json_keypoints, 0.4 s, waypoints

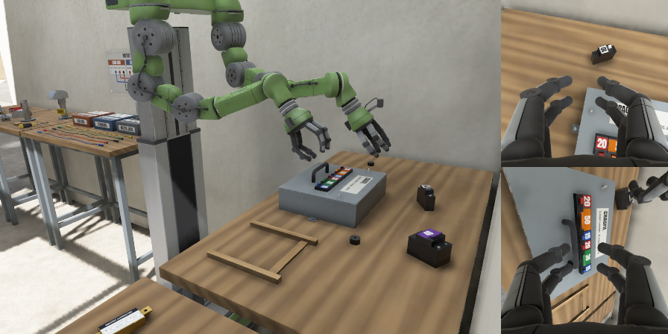R 614 -51 156, 62 0 -78, 78 0 62, 40, tips 19 -28 147, 18 28 146, -18 28 147, -18 -28 146. L 770 93 152, 61 11 -79, 18 -98 0, 36, tips 19 26 147, 18 -26 147, -18 -27 146, -18 26 147. Base. Camera 1090 -1061 485, -56 76 -32, 81 58 -4
{"right": {"points": [539.6, -51.4, 250.3, 590.4, -51.0, 137.6, 637.5, -51.2, 174.7], "thumb": [18.8, -28.2, 146.8], "index": [18.4, 27.8, 146.5], "middle": [-18.4, 27.7, 146.5], "ring": [-18.4, -27.8, 146.4]}, "left": {"points": [697.2, 79.7, 246.3, 774.8, 65.0, 151.7, 764.8, 120.5, 151.7], "thumb": [18.7, 26.3, 146.5], "index": [18.4, -26.1, 146.9], "middle": [-18.4, -26.8, 146.3], "ring": [-18.4, 26.2, 146.6]}, "base": [0.0, 0.0, 0.000]}

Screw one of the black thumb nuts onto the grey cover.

{"right": {"points": [540.1, -51.4, 262.6, 590.9, -51.1, 149.8, 637.8, -51.3, 186.7], "thumb": [18.8, -28.9, 146.2], "index": [18.4, 27.1, 146.6], "middle": [-18.4, 27.1, 146.9], "ring": [-18.4, -28.3, 146.3]}, "left": {"points": [697.4, 79.8, 246.2, 775.1, 65.2, 151.6, 765.1, 120.6, 151.5], "thumb": [18.7, 26.2, 146.5], "index": [18.4, -26.3, 147.0], "middle": [-18.4, -26.5, 146.2], "ring": [-18.4, 27.3, 146.2]}}
